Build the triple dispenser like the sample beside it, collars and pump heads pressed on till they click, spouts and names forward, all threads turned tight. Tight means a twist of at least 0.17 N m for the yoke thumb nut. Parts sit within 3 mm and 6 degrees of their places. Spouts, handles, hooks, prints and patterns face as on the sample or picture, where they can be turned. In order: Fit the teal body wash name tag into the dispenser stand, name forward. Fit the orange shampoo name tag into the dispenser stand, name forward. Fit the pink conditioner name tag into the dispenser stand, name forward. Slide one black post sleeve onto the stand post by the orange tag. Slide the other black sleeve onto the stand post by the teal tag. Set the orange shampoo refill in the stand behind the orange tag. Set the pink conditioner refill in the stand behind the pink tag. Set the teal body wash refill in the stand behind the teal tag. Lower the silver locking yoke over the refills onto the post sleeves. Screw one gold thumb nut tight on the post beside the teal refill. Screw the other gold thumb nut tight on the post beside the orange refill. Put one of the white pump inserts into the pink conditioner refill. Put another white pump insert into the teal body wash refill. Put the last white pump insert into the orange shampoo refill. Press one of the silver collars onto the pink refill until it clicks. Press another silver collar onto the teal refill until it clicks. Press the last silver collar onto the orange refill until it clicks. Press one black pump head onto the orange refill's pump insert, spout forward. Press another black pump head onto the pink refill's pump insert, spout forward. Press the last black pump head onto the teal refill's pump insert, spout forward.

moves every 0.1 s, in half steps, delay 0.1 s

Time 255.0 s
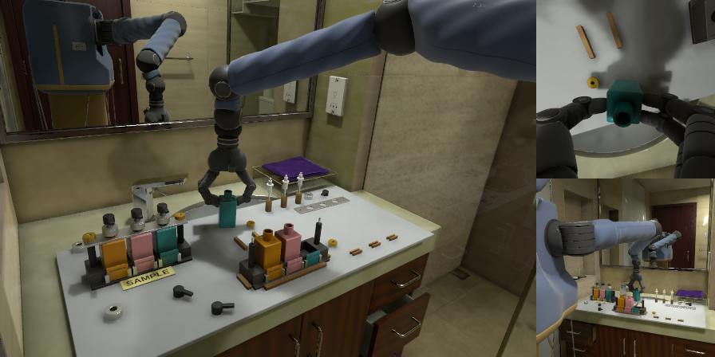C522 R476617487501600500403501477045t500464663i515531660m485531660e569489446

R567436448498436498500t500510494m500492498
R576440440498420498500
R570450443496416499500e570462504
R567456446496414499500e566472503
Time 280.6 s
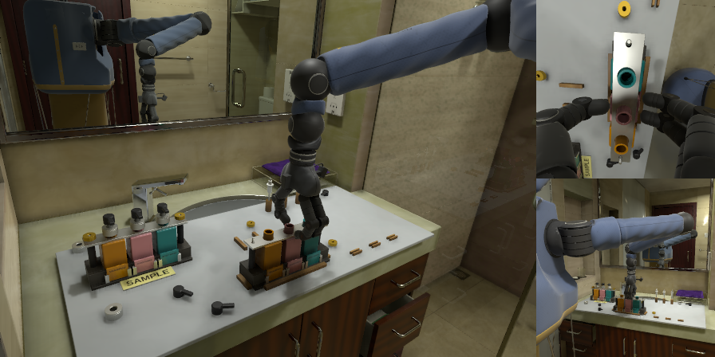C522 R521611441500600501557501418046t500465658i515534661m485533660e621486449

R499460496
R501456496
R500462498
R500474498
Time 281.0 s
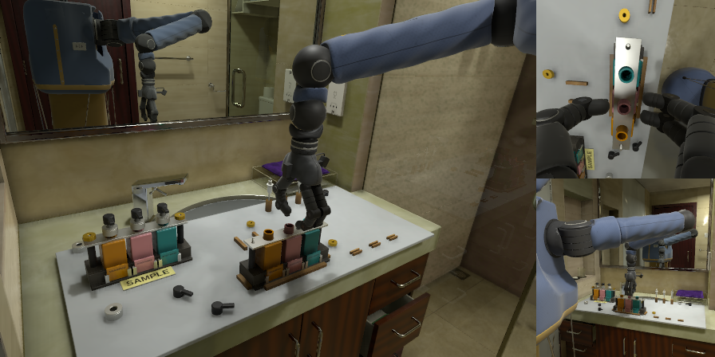C522 R521603441499600501557501418046t500465658i515534661m485533660e623482449

R499486496e498492498
hold
hold
hold
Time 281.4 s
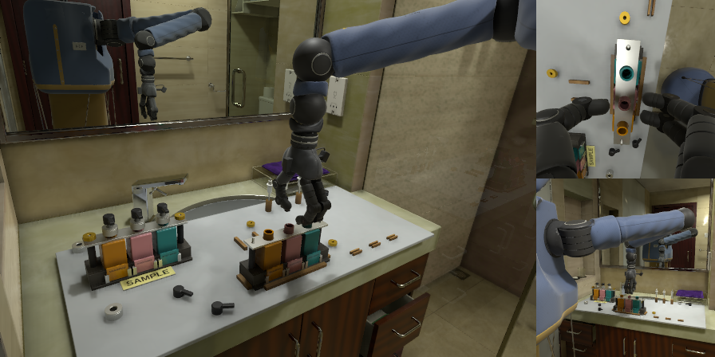C522 R521602441500600501557501418046t500465658i515534661m485533660e623481448

hold
hold
hold
hold
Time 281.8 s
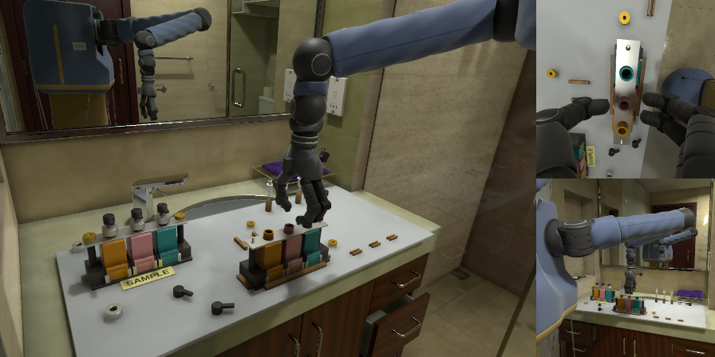C522 R521602441500600501557501418046t500465658i515534661m485533660e623481448

R502496498
hold
hold
hold
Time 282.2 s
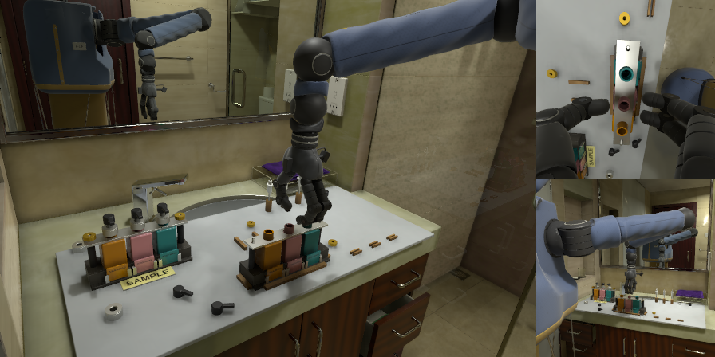C522 R521602441499600501557501418046t500465658i515534661m485533660e623481448

Rt500498503i500502502m500502502
Rt500487513i500514512m500514512
Rt500470519i500535519m500535519
Rt500454515i500543515m500543515
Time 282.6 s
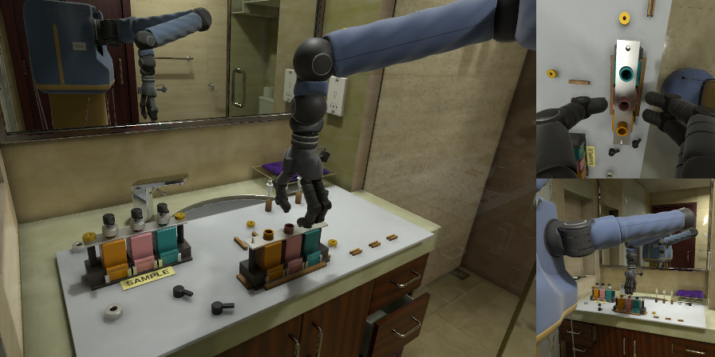C522 R521602441500600501557501418076t500451671i515550673m485549673e623481448

Rt500459506i500536506m500536506
hold
Rt500489498i500512499m500512499
Ri500507499
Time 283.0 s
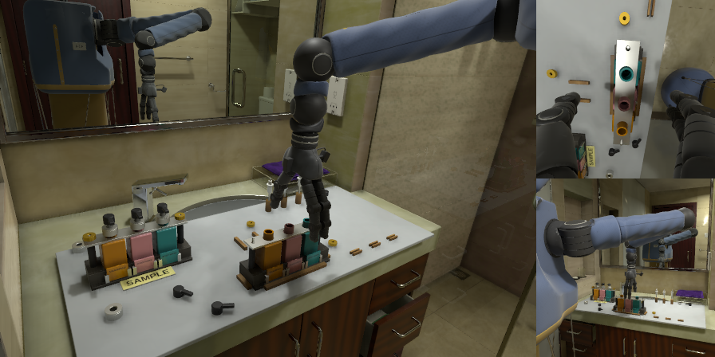C522 R521602441500600501557501418152t500410677i515587679m485587679e623481448

Ri500504499
R502488498t500508500i500491500m500490500
R504474501t500512500i500488500m500488500
R514472509t500511499i500490499m500490499
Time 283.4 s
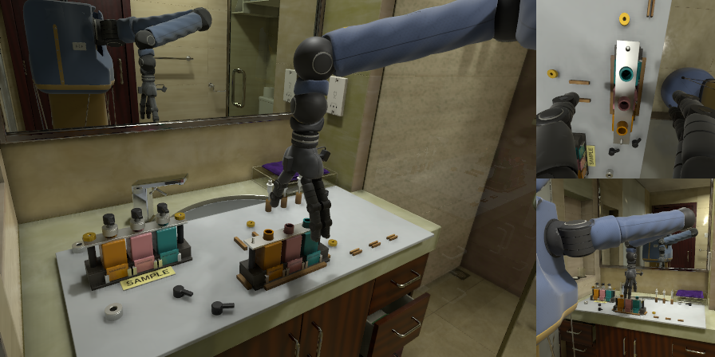C522 R522600441499600501557501418143t500416677i515582679m485581679e624480448

R531488524500496500500t500508499i500491499m500491499
R546512534500492500500t500506499i500490499m500489499
R548528537500488500500t500506500i500488500m500489500e544520495
R546536538500488498500t500507500i500488500m500488500e538518496
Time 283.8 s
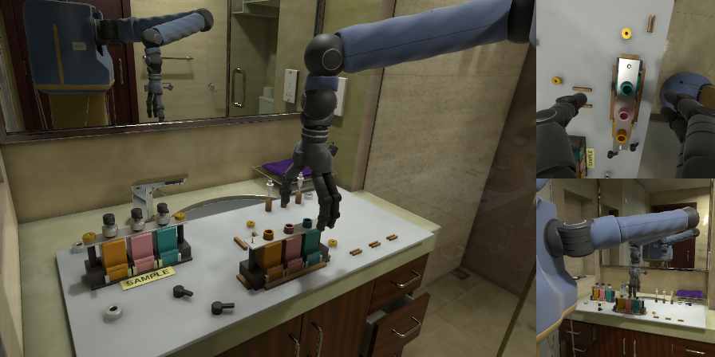C522 R530601448499600501561501421121t500426676i515569678m485569678e633482447

R542536536502486498500t500507500i500487500m500487500
R543538532502486500500t500508500i500488500m500488500
R543538532500484500500t500508500i500488500m500488500
R543540532500484500500t500509500i500488500m500488500
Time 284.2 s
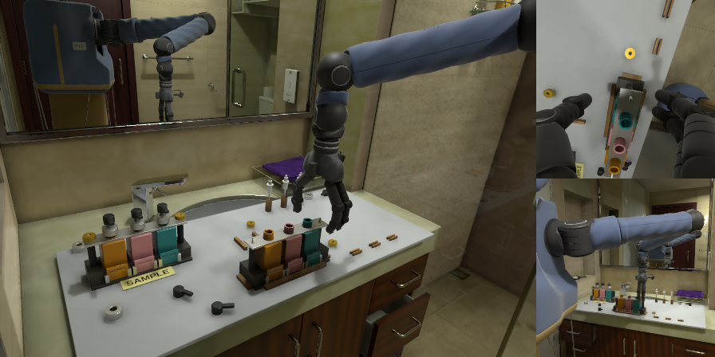C522 R539610456500600500569500428097t500435677i515555678m485554678e640487446

R544540534502486500500t500509500i500488500m500488500
R542540534502486500500t500510500i500488500m500488500e525518495
R541538532502488500500t500510500i500488500m500488500e524516495
R538534529500490500500t500510500i500488500m500488500e522518496
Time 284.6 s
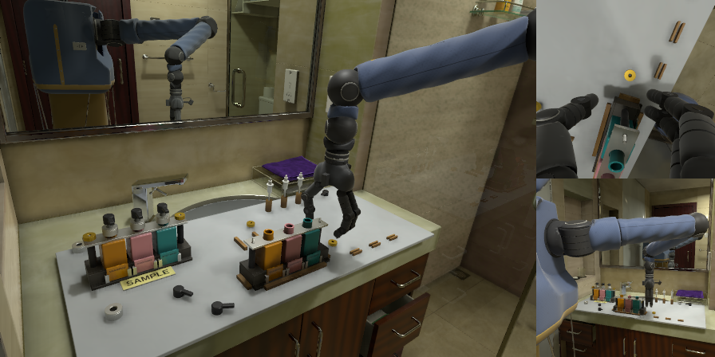C522 R548619464500600500576500436071t500446677i515540678m485540678e645490445

R531526520500492500500t500512500i500495500m500495500
R519516514t500512500i500495500m500495500
R507504505t500512500i500496500m500497500
Rt500504500i500499500m500499500
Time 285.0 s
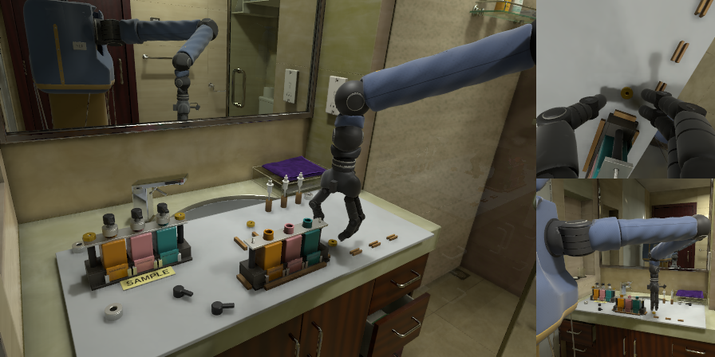C522 R552624467500600500579499438049t500461677i515533678m485532678e648492445

Rt500503499i500496499m500496499
Rt500503500i500499500m500499500
Rt500505500
hold
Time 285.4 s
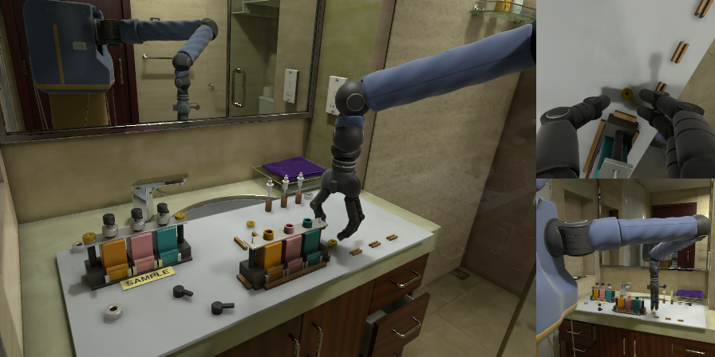C522 R552624467500600500579500438043t500465676i515531678m485530678e648492445

R500498498t500501500i500498500m500498500e502514500
R500510498t500504499i500495499m500495499e494514501
R501522496t500505500i500495500m500495500e495516503
R500528498i500496500m500496500e489518504
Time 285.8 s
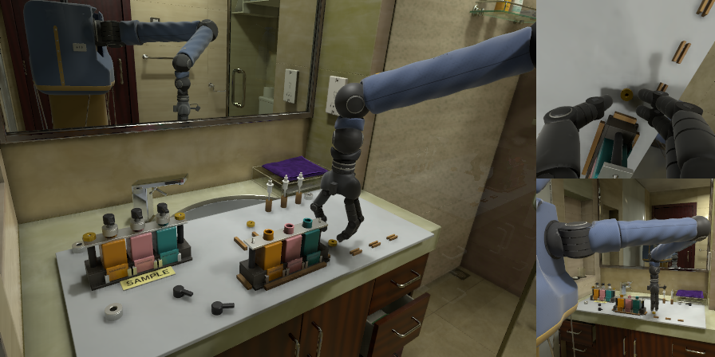C522 R552626467501600500579500438035t500469676i515527677m485527677e647494445

R500532498t500504501i500496501m500497501e491528504
R500528498t500504500i500496500m500496500e496538503
R502512498502500500500t500505500i500495500m500496500e502528502
R501506496t500505500i500495500m500495500
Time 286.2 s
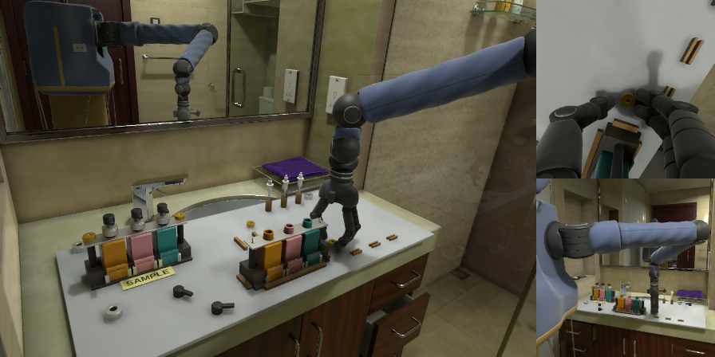C522 R552632467501600500579499438026t500474677i515523678m485523678e647499445

Rt500505500i500495500m500495500
Rt500505500i500495500m500495500
Rt500505500i500495500m500495500
Rt500501500i500499500m500499500
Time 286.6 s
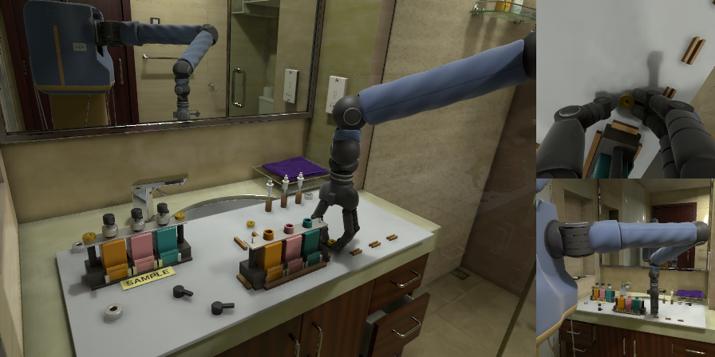C522 R552632467501600501579500438017t500479677i515518678m485518678e647500445

Rt500504499i500497499m500497499
Rt500508497i500495498m500495498
Rt500510496i500492497m500493497
hold
